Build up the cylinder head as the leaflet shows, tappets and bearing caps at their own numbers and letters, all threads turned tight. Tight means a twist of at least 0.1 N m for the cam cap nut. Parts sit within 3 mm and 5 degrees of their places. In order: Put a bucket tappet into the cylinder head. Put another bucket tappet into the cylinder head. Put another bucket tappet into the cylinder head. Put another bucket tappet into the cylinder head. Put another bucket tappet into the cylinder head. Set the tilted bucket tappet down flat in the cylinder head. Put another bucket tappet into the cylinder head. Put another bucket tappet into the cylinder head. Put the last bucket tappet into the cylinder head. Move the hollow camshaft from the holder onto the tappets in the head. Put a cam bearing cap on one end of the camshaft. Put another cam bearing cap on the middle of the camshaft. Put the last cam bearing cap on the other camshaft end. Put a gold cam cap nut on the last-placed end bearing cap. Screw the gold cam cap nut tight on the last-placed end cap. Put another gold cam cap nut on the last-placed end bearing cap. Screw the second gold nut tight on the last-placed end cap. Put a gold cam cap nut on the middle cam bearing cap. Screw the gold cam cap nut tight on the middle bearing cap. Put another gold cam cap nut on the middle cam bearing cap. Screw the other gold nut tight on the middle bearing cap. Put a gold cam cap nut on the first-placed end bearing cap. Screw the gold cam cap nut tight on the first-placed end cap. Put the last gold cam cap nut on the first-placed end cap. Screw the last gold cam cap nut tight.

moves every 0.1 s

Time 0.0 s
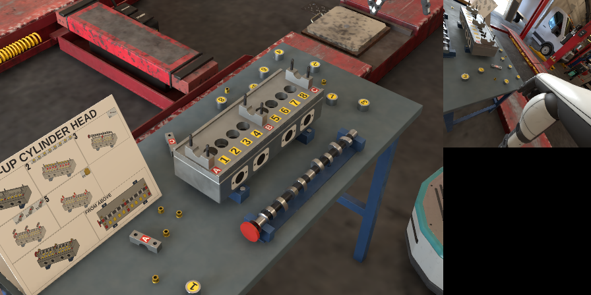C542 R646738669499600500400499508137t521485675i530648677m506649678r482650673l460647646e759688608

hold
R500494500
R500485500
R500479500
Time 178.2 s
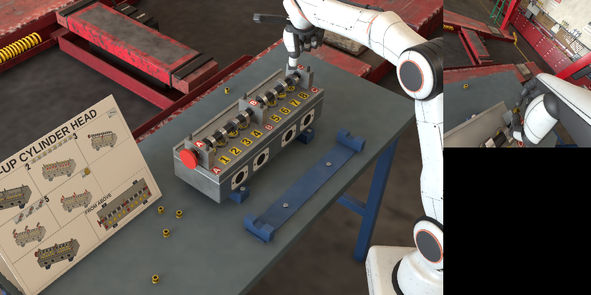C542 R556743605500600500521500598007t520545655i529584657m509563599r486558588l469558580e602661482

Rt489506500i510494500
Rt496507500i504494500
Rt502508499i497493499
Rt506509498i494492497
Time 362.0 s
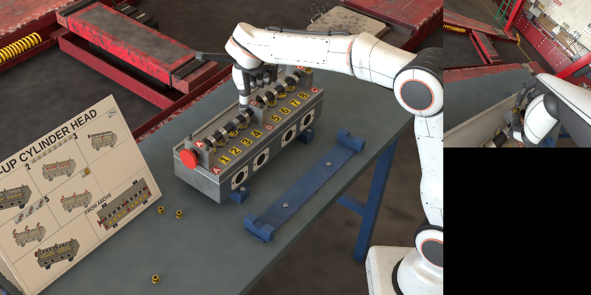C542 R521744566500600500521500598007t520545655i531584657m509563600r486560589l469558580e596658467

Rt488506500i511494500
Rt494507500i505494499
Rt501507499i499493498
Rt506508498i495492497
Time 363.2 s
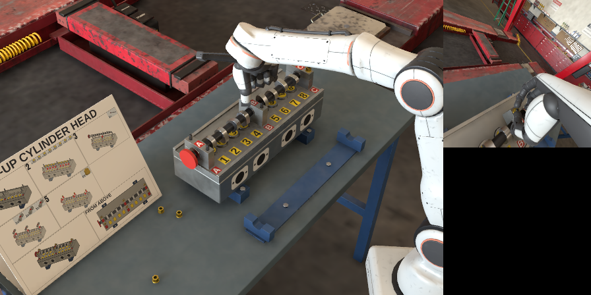C542 R521744566500600500521500598000t521550655i528579657m509563600r486560589l469558580e597658467

Rt507506497
hold
Rt502497500i499503500
Rt501494500i499506500
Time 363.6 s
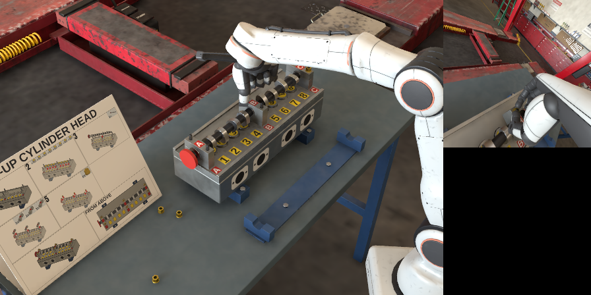C542 R521744566500600500521500598002t525549654i526581656m509563600r486560589l469558580e597658467

Rt500495500i500505500
Rt494498500i505502500
Rt489502500i510498500
Rt487505500i512495500
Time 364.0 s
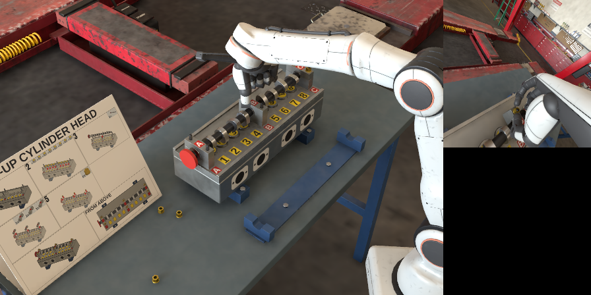C542 R521744566500600500521500598007t519546654i532584657m509563600r486560589l469558580e596658467

Rt491506500i507494500
Rt498507500i501494499
Rt504508499i496493498
Rt507508498i495492497
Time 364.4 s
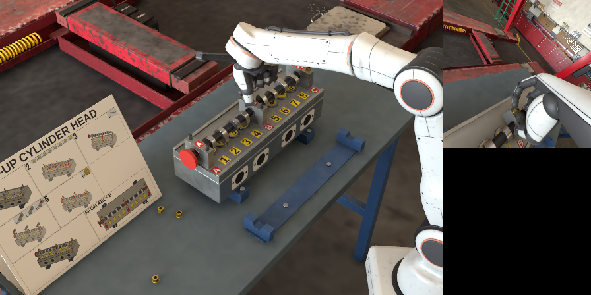C542 R521744566500600500521500598000t512554655i536575656m509563600r486560589l469558580e596658467

Rt507505498i496495498
Rt507505498
Rt507504498i496496497
Rt508504497i496497497
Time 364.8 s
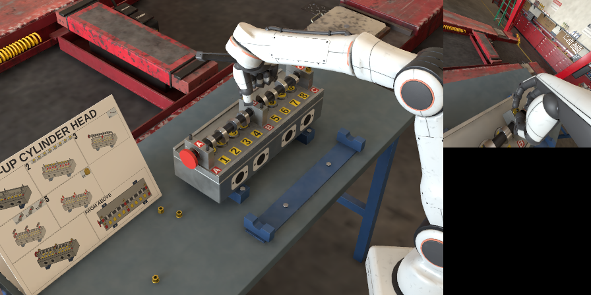C542 R521744566500600500520500598000t514553655i534576657m509563600r486560589l469558580e597658467

Rt510504497i496497497
Rt511505497i496496497
Rt510505497i496495496
Rt509506497i497494496
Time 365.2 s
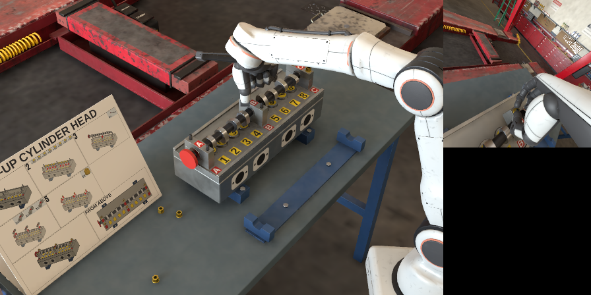C542 R521744566500600500520500598000t522550654i528580657m509563600r486560589l469558580e596658467

hold
Rt503505498i500495497
Rt501500499i499500498
Rt501495500i499505500
hold
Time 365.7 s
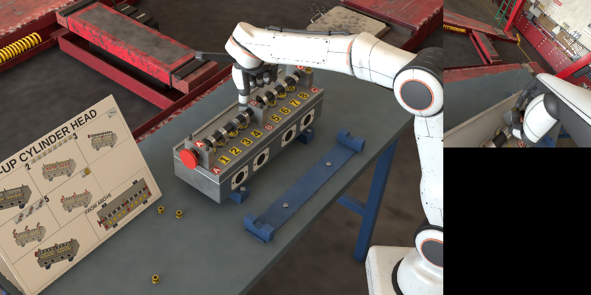C542 R521744566500600500521500598003t526548654i526581656m509563600r486560589l469558580e596658467

Rt500496501
hold
Rt499499500
Rt500501500
Rt500501500i500501500m500500502
Rt499502500i499503500m500499505r500500503l501498503
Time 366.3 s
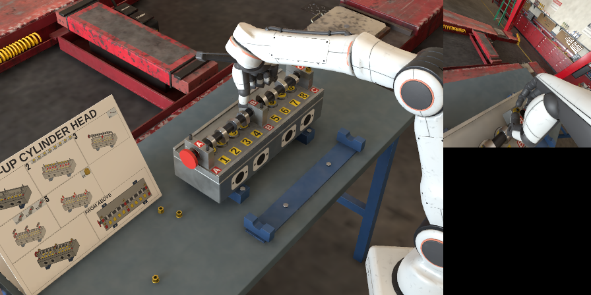C542 R521744566500600500521500598008t525545655i526585657m509563601r486560589l469558580e596658467

Rt499501500m500499505l501498504
Ri499500500r500498504l501498504
R500497499500503501500t500503499i501496499m499500500r500498502l501499501
R499495498500507501500t500501500i500499500m500500501r500498502l500499501
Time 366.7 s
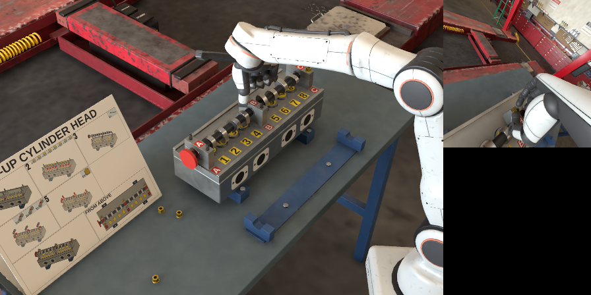C542 R521743566499600500524500597005t525547654i526585656m509562604r486558593l470556584e596658467

R499496498500511500500t500503499i500498499m499500500r500499500l500500499
R500499499500515500500t500500501i499500500m500500501r500500501l500500501
R500500500500516500500l501500500
R500500499500516499500
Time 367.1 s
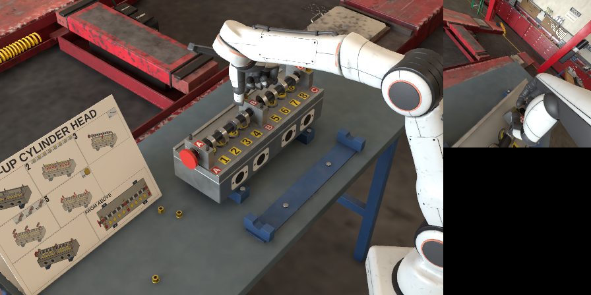C542 R521743565498600500544500590004t525548655i525585656m509562605r486557594l470555585e592660469

R501499499499516499500
R501500499499515500500
R501501500500513500500
R501502499500510499500
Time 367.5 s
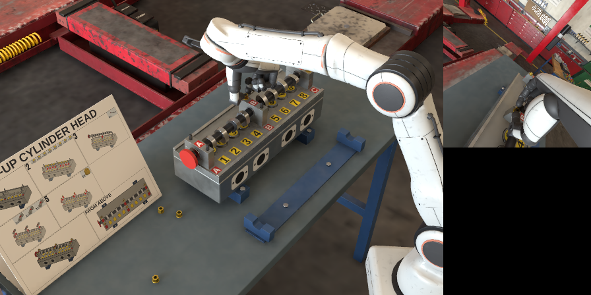C542 R521743565499600500562501578005t525548655i525585656m509562605r486557594l470555585e586663473

hold
hold
hold
Rt500504500i501497500
Rt500505500i501495500
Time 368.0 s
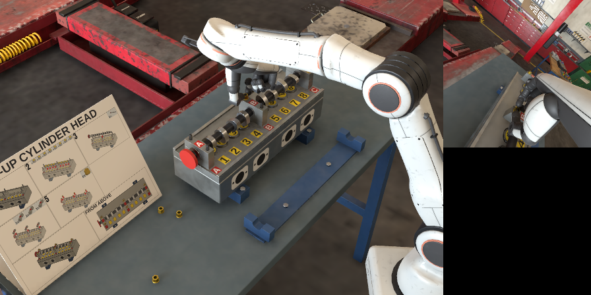C542 R521744565500600500564500577002t525550655i526584657m509562605r486557594l470555585e585664474

Rt500505500
Rt500499499i500495500
Rt500503498i500497498m500500499r500500499
R501500500t501509495i501492495m500500496r500500496l500501497
Rt502515493i503487492m500500495l501500496
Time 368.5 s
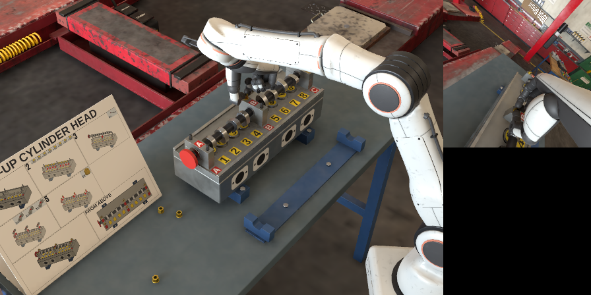C542 R521744565500600500564500577000t524551654i526581656m509562603r486557593l470556584e585664474

Rm500500495r500500496l501501496
Rt502515493i503486492m500500495r500500496l501501496
Rm500500496r500500496
Rm500500496r500501496l500501497
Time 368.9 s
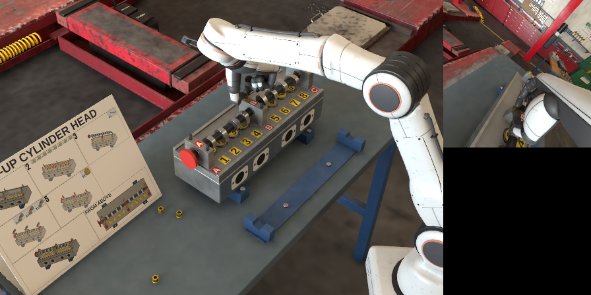C542 R521744565500600500564500577000t525552654i527581656m509562597r486557587l470557578e585664474

Rm500500496r500501496l500501497
Rm500500496r500501496l500501497
R500499500500502500500m500501496r499501496l500501497
R500499500500506500500
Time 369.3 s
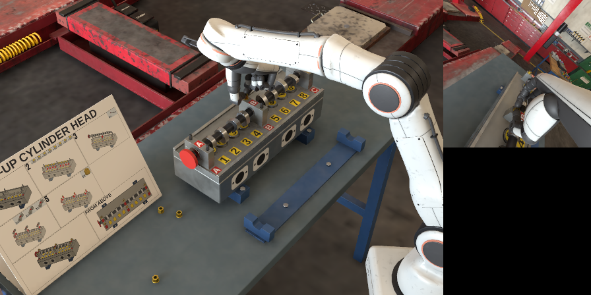C542 R521744565500600500564500577000t525552654i528581656m509562592r486558583l470558575e584665474

R500499500500510500500m500502498r499502498l500501498
R500499500500513500500
R501499499500513500500
R501500499500513500500m500500499r500502499
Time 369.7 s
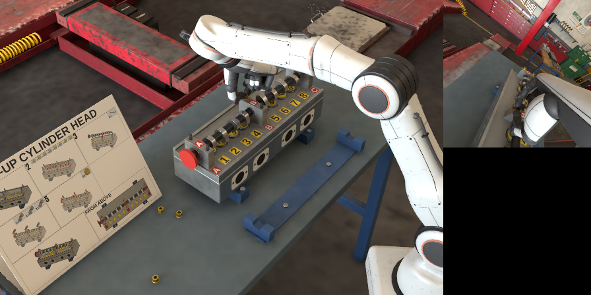C542 R521744565500600500577500564000t523552654i528581657m509564589r485560580l469559572e580668477

R501500499500513500500t504512495i501487493
R501500499500513500500t505514494i501486492
R501500499499514500500t505515493i501485491
R501500499499514500500
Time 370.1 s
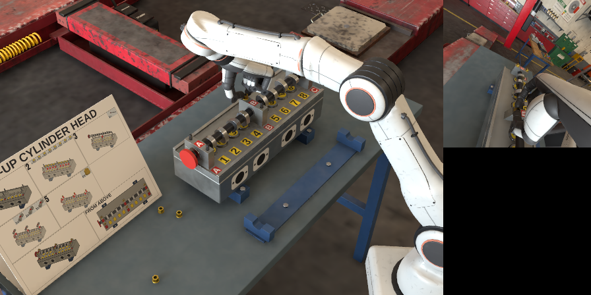C542 R521744565500600501588500548000t522552654i527581657m509564589r486561580l469559572e575673481

R502500498500513500500
R502500497500513500500
R502500497500514500500
R501500497499514500500
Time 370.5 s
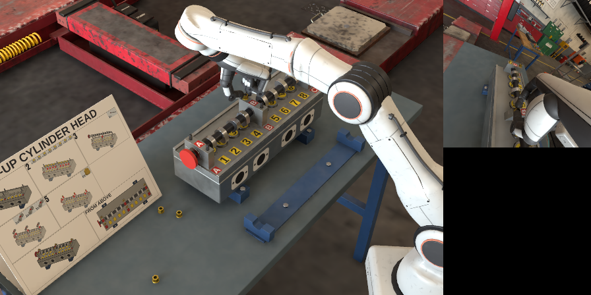C542 R521743566500600501595500531000t521552655i526581657m509564589r486561580l469559572e571678485

R501500497499512500500
R501500497500508501500
hold
R501500496
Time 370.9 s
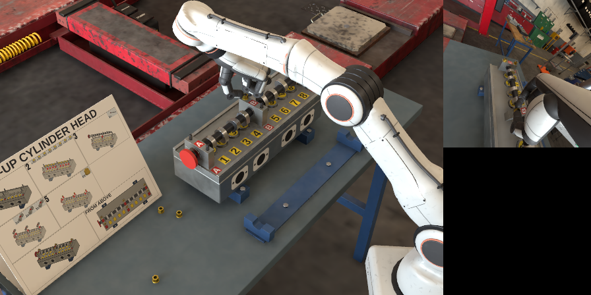C542 R521743566499600501598501519000t521552655i526581657m509564589r486561580l469559572e569682488

Rt508516492
Rt506511495i502489494
Rt501503499i500497499
R501499496t499499500i500501500
Ri500502500
R500496497t499497500i500502500
